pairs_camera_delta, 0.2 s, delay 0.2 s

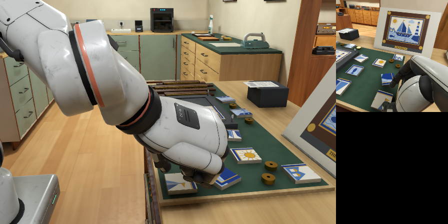R 28 95 509, -6 63 77, 99 -5 11, 24, tips 21 35 177, 22 98 178, 8 61 105, -14 57 94, -30 56 85. Base. Camera 346, 1 -93 -36

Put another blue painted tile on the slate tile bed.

position x=-1 y=+10 z=+12 rotation rx=+0.0 ry=-0.7 rz=-0.2 thumb thumb_x=+1 thumb_y=+1 thumb_z=+0 index index_x=+0 index_y=+0 index_z=+0 middle middle_x=+0 middle_y=+0 middle_z=+0 little little_x=+0 little_y=+0 little_z=+0 | base forward=+0 left=+0 turn_left=+0.0
